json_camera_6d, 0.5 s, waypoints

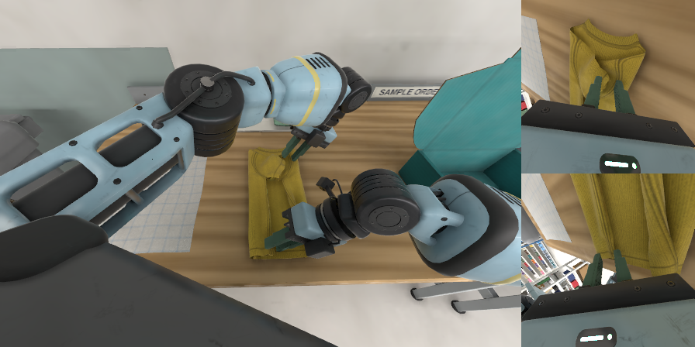R 31 144 367, -65 51 56, 75 39 53, 22. L 86 -55 521, -48 59 65, 88 27 40, 24. Base. Head 20 50. Camera 406, 0 -64 -77
{"right": {"position": [0.031, 0.144, 0.367], "rotation": [-0.052, -0.767, 0.639, 0.755, 0.389, 0.529], "gripper": 0.022}, "left": {"position": [0.086, -0.055, 0.521], "rotation": [-0.059, -0.756, 0.652, 0.876, 0.274, 0.397], "gripper": 0.024}, "base": [0.000, 0.000, 0.000], "head": [0.348, 0.871]}

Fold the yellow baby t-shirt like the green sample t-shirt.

{"right": {"position": [0.064, 0.126, 0.351], "rotation": [-0.052, -0.765, 0.641, 0.805, 0.348, 0.480], "gripper": 0.026}, "left": {"position": [0.101, -0.072, 0.500], "rotation": [-0.057, -0.755, 0.653, 0.943, 0.174, 0.283], "gripper": 0.028}, "base": [0.000, 0.000, 0.000], "head": [0.349, 0.871]}
